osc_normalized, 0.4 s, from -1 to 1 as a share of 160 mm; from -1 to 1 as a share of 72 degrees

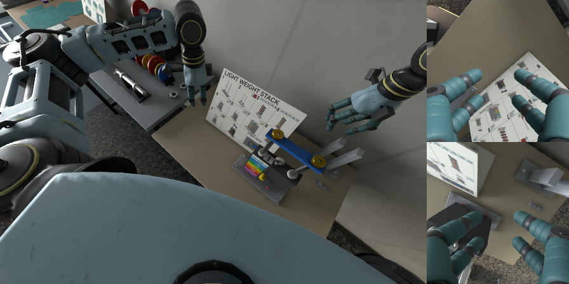R 464 -251 357, 2 3 -100, 11 -99 -2, 36, tips 19 -26 131, 19 26 131, -19 26 131, -19 -26 131. L 443 201 328, 0 1 -100, 91 41 0, 37, tips 19 27 131, 19 -26 131, -19 -27 131, -19 26 131. Base. Camera 112 21 714, 42 15 -90, 34 -94 0

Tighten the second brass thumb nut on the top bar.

[0.246, -0.115, -0.141, -0.012, 0.014, 0.000, 0.35, 0.000, 0.000, 0.000, 0.000, 0.000, 0.000, 0.000, 0.000, 0.000, 0.000, 0.000, 0.000, 0.000, 0.000, 0.000, 0.000, 0.000, 0.000, 0.35, 0.000, 0.000, 0.000, 0.000, 0.000, 0.000, 0.000, 0.000, 0.000, 0.000, 0.000, 0.000, 0.000, 0.000, 0.000]
